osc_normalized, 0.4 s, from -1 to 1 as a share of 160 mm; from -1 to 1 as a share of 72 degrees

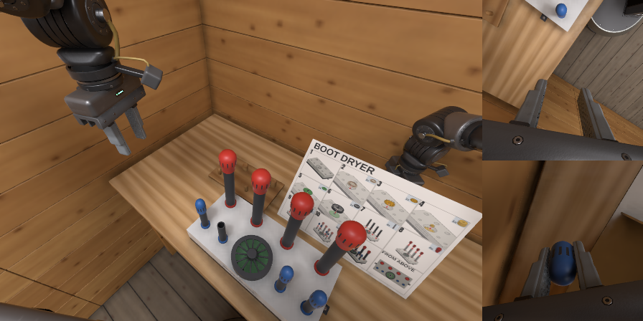R 615 -429 98, 0 0 -100, -99 -11 0, 27. L 410 270 420, 0 0 -100, -99 16 0, 40. Base. Camera 130 11 694, 68 10 -73, 14 -99 0

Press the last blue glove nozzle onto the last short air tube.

[-0.041, 0.094, 0.567, 0.000, 0.000, 0.000, 1.00, 0.000, 0.000, 0.000, 0.000, 0.000, 0.000, 0.28, 0.000, 0.000, 0.000]
